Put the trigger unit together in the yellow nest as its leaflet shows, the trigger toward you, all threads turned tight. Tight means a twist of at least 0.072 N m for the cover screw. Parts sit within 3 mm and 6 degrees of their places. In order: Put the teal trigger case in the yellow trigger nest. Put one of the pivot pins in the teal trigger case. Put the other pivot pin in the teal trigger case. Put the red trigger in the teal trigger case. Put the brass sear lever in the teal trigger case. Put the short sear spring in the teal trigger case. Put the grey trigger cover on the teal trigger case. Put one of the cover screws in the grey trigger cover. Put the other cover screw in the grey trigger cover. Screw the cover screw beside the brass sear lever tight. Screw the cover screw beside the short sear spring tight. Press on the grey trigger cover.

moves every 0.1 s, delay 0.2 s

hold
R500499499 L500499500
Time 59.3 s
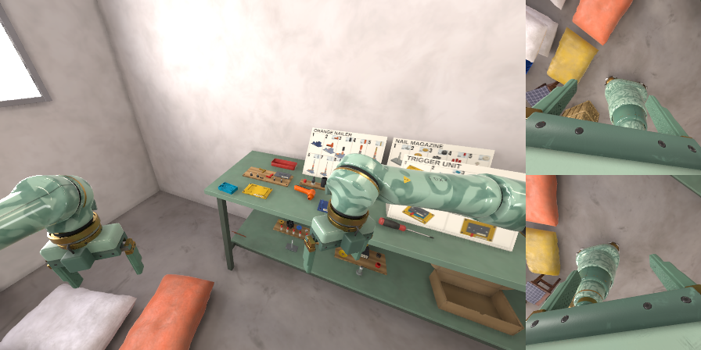C531 R540597318500600500597500525110e610548302 L417602313500600501597499526110e377558252 E485531

hold
Re500503501 L500499499e499502501
R500499500e500505502 L500499499e498504502
Re500506503 Le497504502
Re500507503 Le497504503
Re500508503 Le497505503
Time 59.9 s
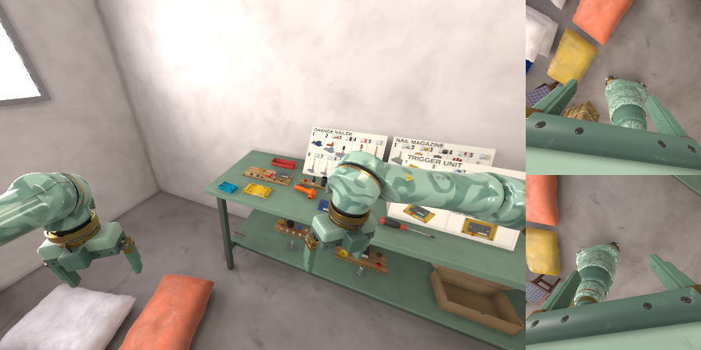C531 R540595317500600500597500525110e610547302 L417600312500600501597499526110e376557252 E485531

Re499509504 L500498500e497505504
Re499510504 Le497506504
Re499510505 Le497507504
Re499510505 Le497507504
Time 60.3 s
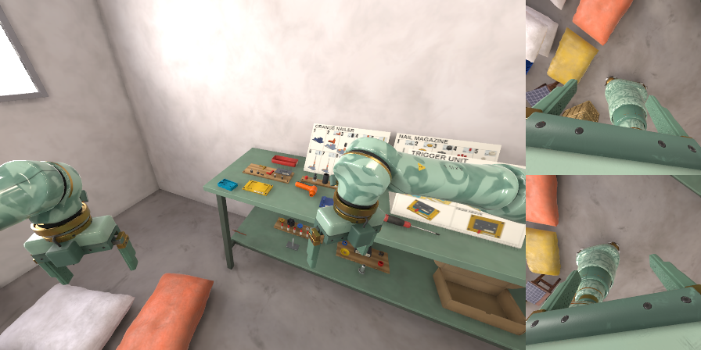C531 R540588315500600501597500525110e611544302 L417594310500600501597499526110e376553252 E485531

Re499510505 Le497506504
Re498510505 Le497505504
Re498510506 Le497505504
Re498510506 Le497506505
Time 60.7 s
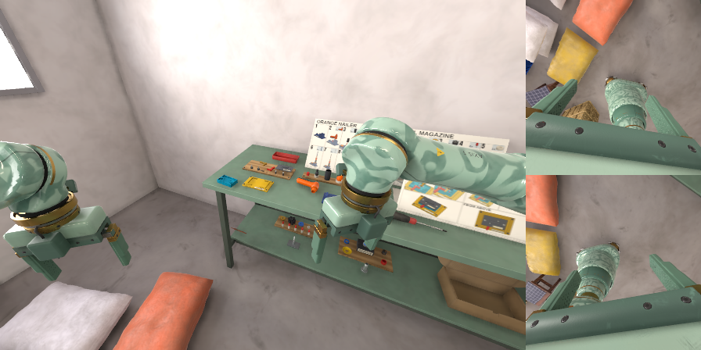C531 R541580312500600501597500525110e611541301 L418586307500600501597499526110e375548250 E485531

Re498512507 Le497507505
Re497512507 Le497507505
Re497512507 Le498507505
Re497510506 Le498507505
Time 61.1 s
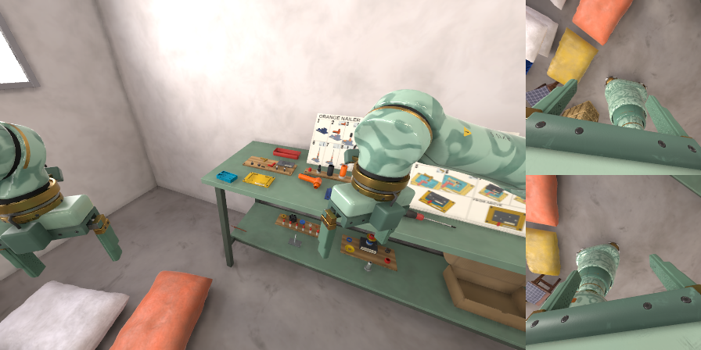C531 R542571309500600501597500525110e611536299 L419576303500600501597500526110e375541248 E485531

R501500500e497510506 L501500500e498507505
Re497510506 Le498506504
R500500500e497508505 Le499504503
Re497505504 L500500499e499504502
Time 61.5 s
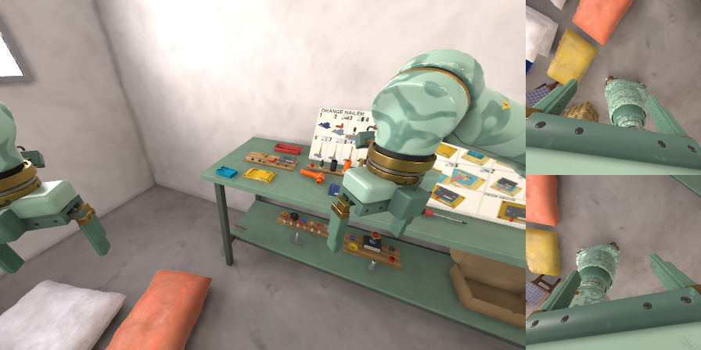C531 R543562304500600501597500525110e611532298 L420567299500600501597500526110e375535247 E485531

Re498504503 Le499503502
R500502499
hold
hold
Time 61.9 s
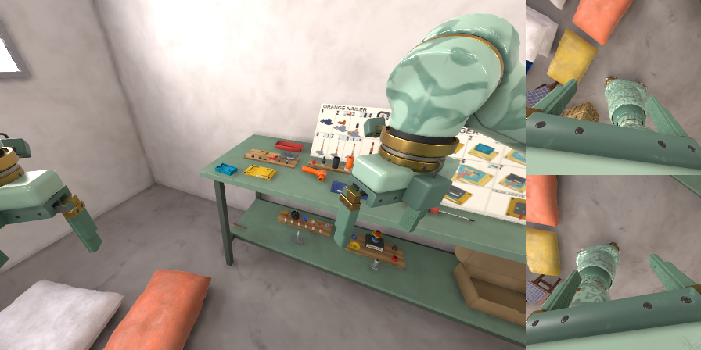C531 R544556302500600501597500525110e611529297 L421562296500600501597500526110e375531245 E485531

hold
hold
R495498507
R489495515e491489506
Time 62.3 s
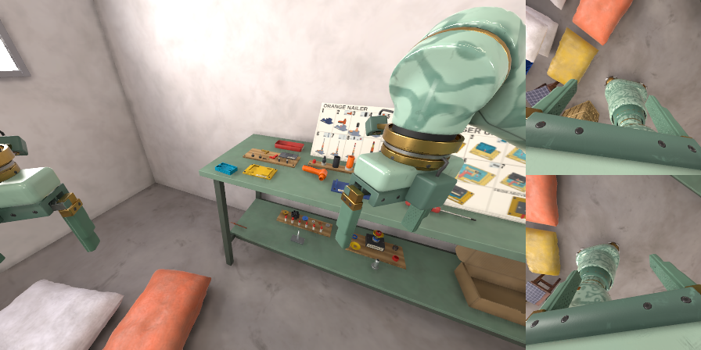C531 R544556301500600500597500525110e611529297 L421561296500600501597500526110e375531245 E485531

R481493525e484482508 Le500501501
R475491533e476482512
R473489536500500500500
R474490534e472483511
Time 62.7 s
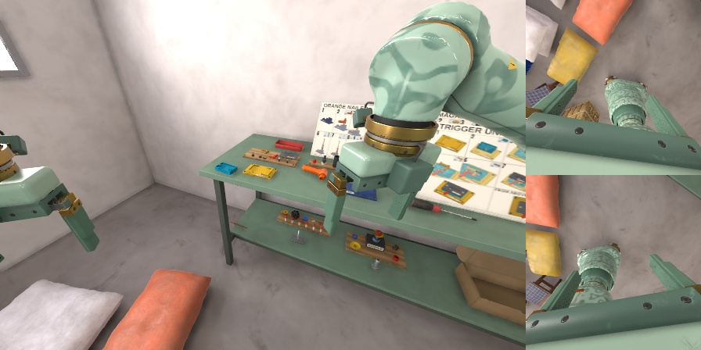C531 R539553308500600500597500525110e606524299 L421561296500600500597500526110e375530245 E485531

R480493526e478486507
R487495517501500500500
R494497508
hold
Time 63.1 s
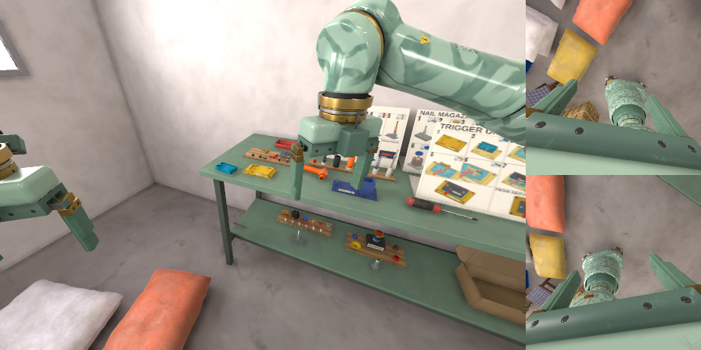C531 R529549322500600499597500525110e595517304 L421560296500600500597500526110e375530244 E485531

hold
hold
hold
hold
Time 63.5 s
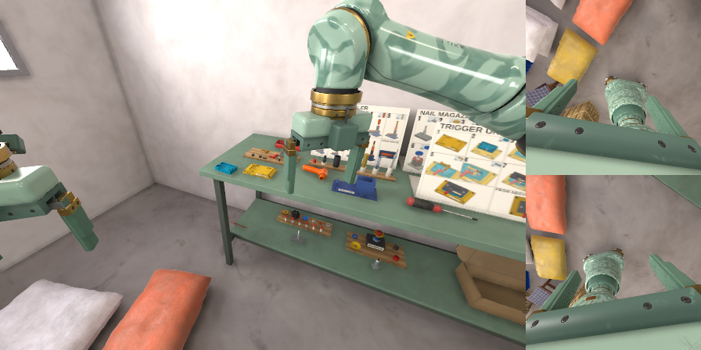C531 R527549324500600500597500525110e593516304 L421560296500600500597500526110e375530244 E485531

B502500498
B504501497
B504501497
R500499500 B505501497
B506501496
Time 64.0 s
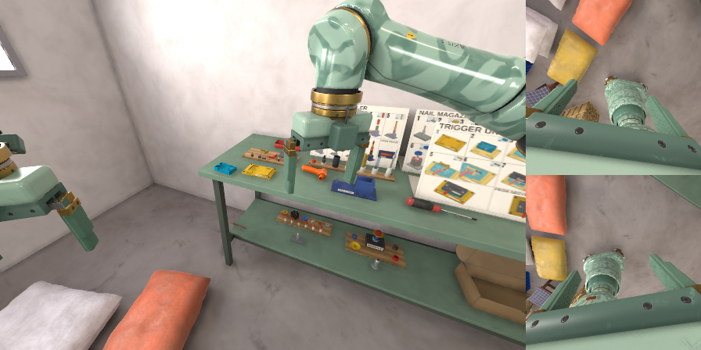C531 R527549324500600500597500525110e593516304 L421560296500600500597500526110e375530244 E485531

B507501494
B508501494
B509501494
B510502493
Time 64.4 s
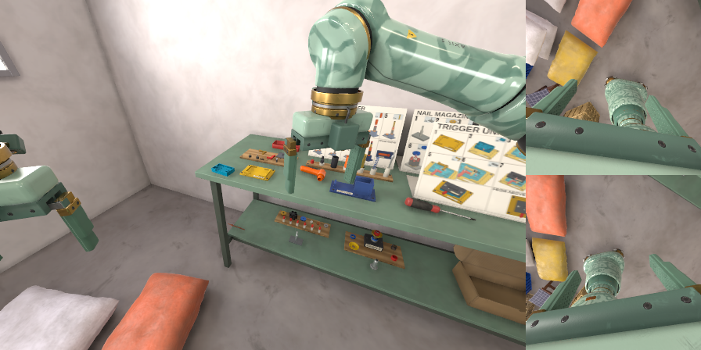C531 R527548324500600500597500525110e593516304 L421560296500600500597500526110e375530244 E485531

B511502492
B512502491
B513502490
B514502490
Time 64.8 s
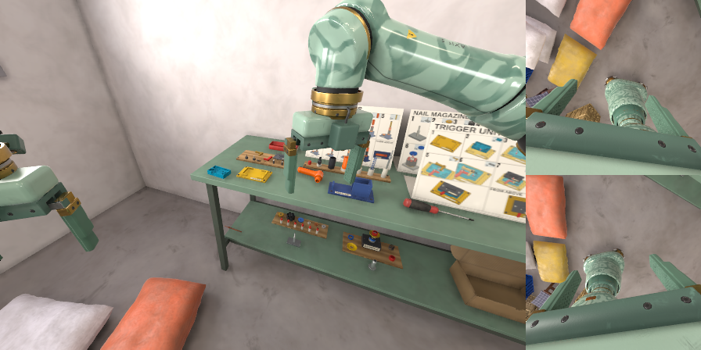C531 R527548324500600500597500525110e593516304 L421560296500600500597500526110e376530244 E485531

L500500500 B514502490
B515503489
B516503488
B517503487
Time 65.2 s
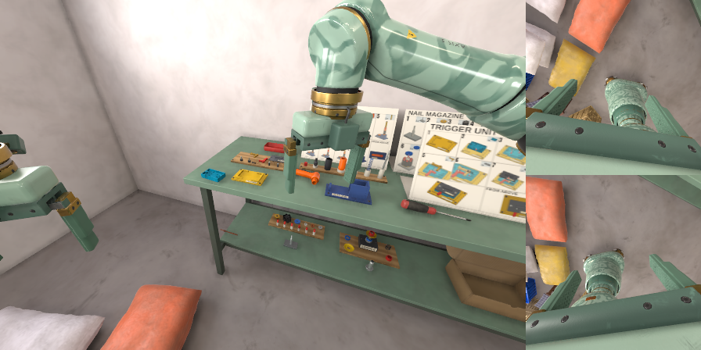C531 R527548324500600500597500525110e593516304 L421560296500600500597500526110e375530243 E485531

B518503487
B518503486
B519503486
B520503486
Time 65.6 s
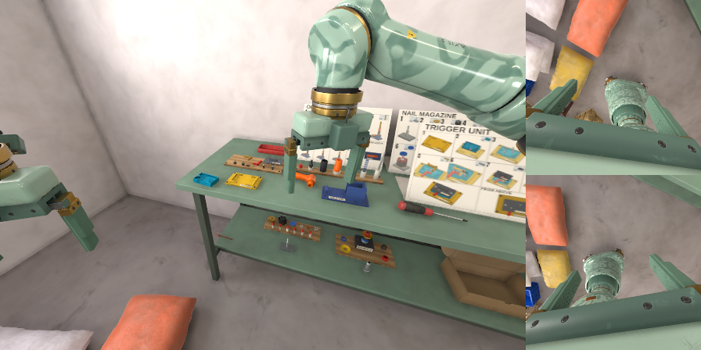C531 R527548324500600500597500525110e593516304 L421560296500600500597500526110e375530243 E485531

B520503485
B520503485
B521503484
B522503484
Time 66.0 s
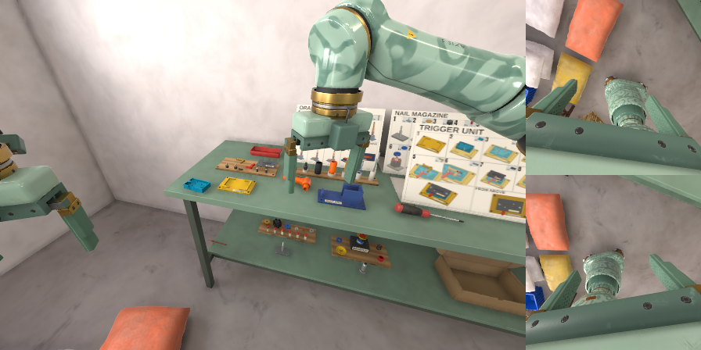C531 R527548324500600500597500525110e593516304 L421560296500600500597500526110e376530243 E485531

B522504484
B523504483
B523503483
B523503483
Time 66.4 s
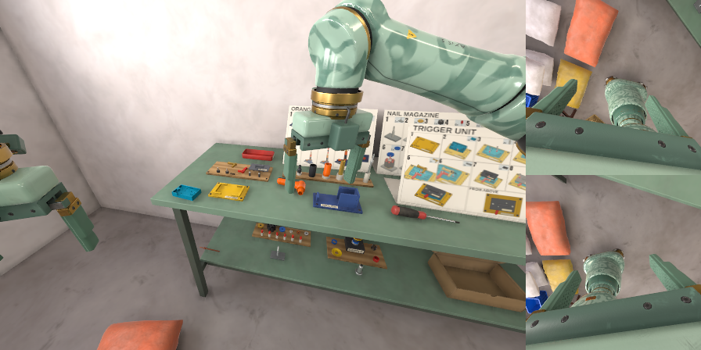C531 R527548324500600500597500525110e593516304 L421560296500600500597500526110e376530242 E485531

B524504482
B524504482
B524504483
B524504482
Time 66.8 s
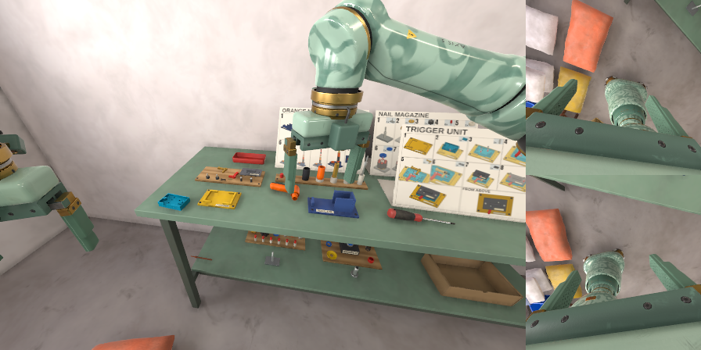C531 R527548324500600500597500525110e593516304 L421560296500600500597500526110e376530242 E485531

B525504481
B525504482
B524503483
B524503482
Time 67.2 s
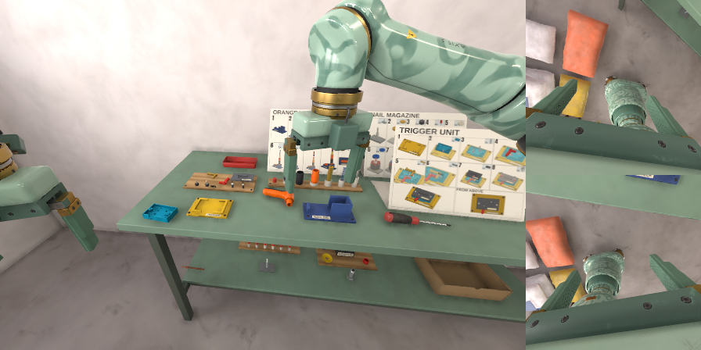C531 R527548324500600500597500525110e593516304 L421560296500600500597500526110e376530242 E485531

B525504481
B524504482
B524504483
B524504482
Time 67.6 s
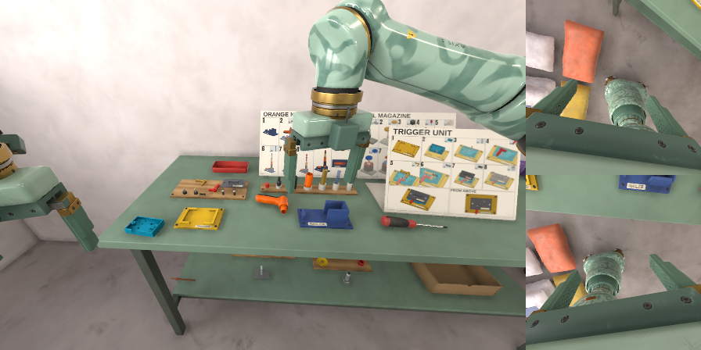C531 R527548324500600500597500525110e593516304 L421560296500600500597500526110e375530242 E485531

B524504482
B524504483
B523503483
B523503483
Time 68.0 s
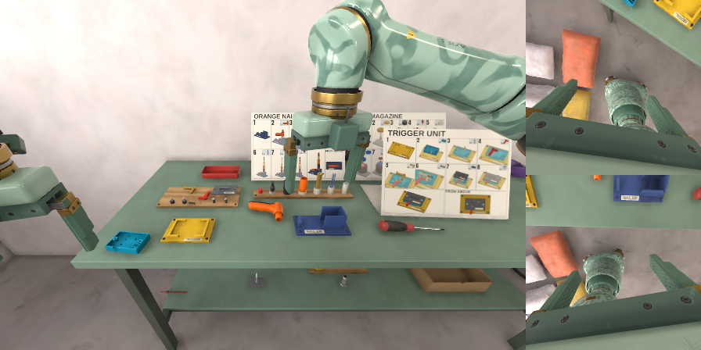C531 R527548324500600500597500525110e593516304 L421560296500600500597500526110e376530242 E485531

B522504484
B522504484
B522503484
B521503484
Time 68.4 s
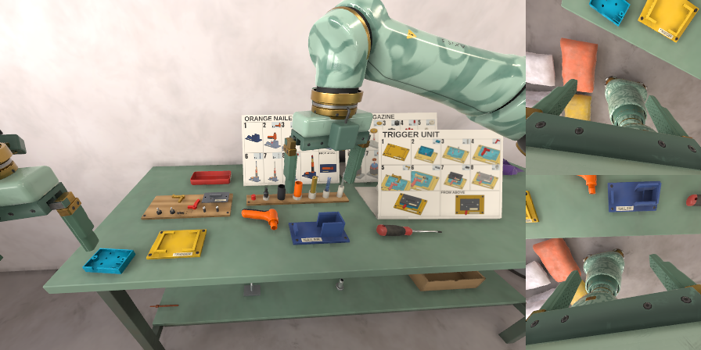C531 R527548324500600500597500525110e593516304 L421560296500600500597500526110e375530243 E485531

B520503485
B520503485
B520503486
B519503486
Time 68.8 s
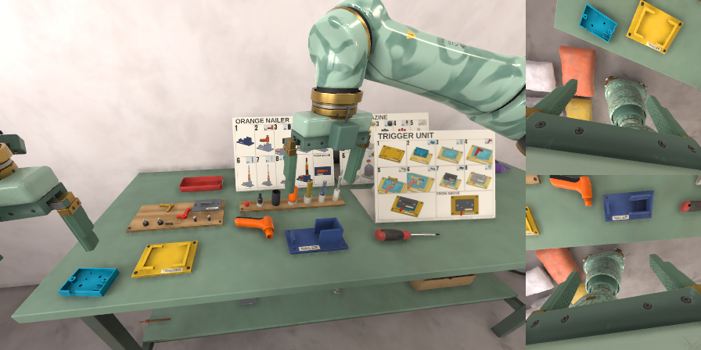C531 R527548324500600500597500525110e593516304 L421560296500600500597500526110e375530243 E485531

B518503486
B517503487
B516503488
B516503489
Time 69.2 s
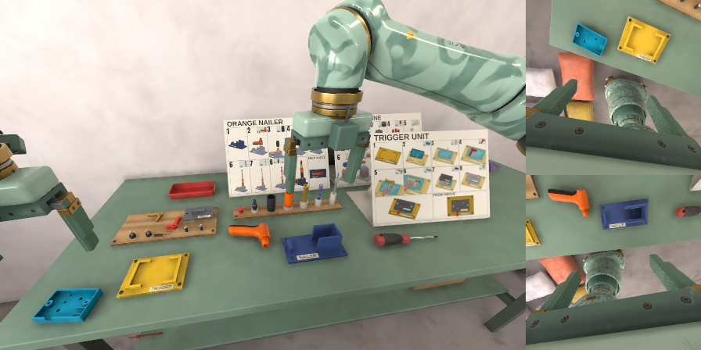C531 R527548324500600500597500525110e593516304 L421560296500600500597500526110e375530243 E485531

B515502489
B514502489
B513502490
B513502491
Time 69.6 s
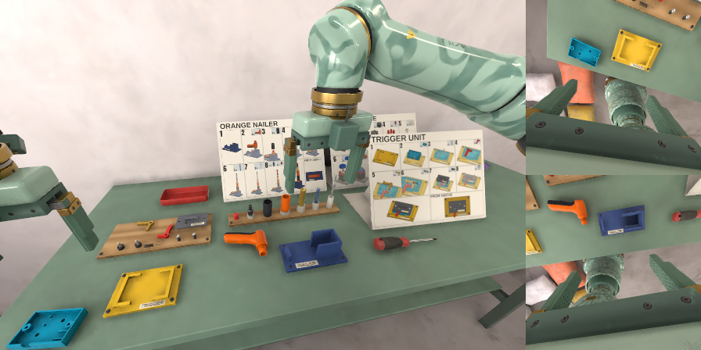C531 R527548324500600500597500525110e593516304 L421561296500600500597500526110e376530243 E485531

B512502492
B510502492
B509502493
B509501494
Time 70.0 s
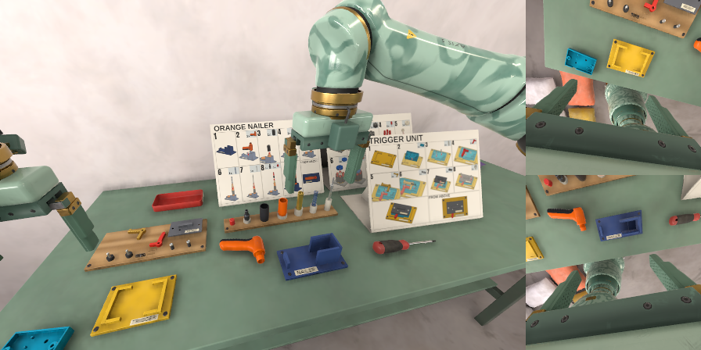C531 R527548324500600500597500525110e593516304 L421561296500600500597500526110e375530243 E485531

B508501494
B507501495
B506501496
B505501496
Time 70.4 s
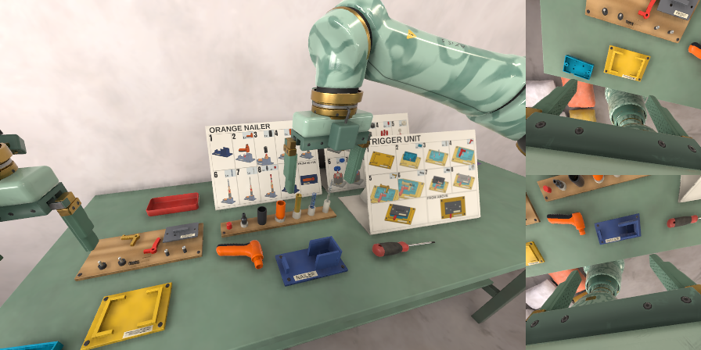C531 R527549324500600500597500525110e593516304 L421560296500600500597500526110e375530244 E485531

B503501497
B502501498
B502500499
hold
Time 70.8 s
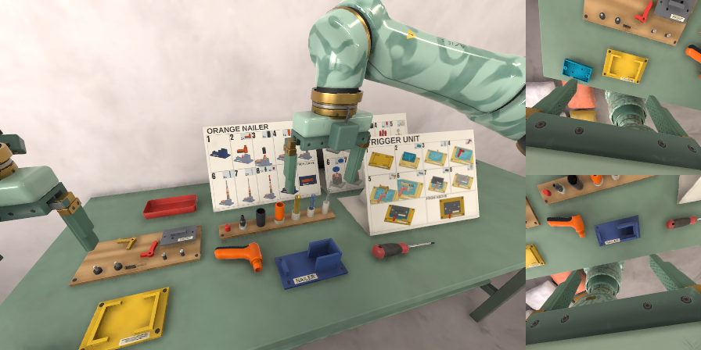C531 R527548324500600500597500525110e593516304 L421560296500600500597500526110e375530244 E485531

hold
hold
hold
hold
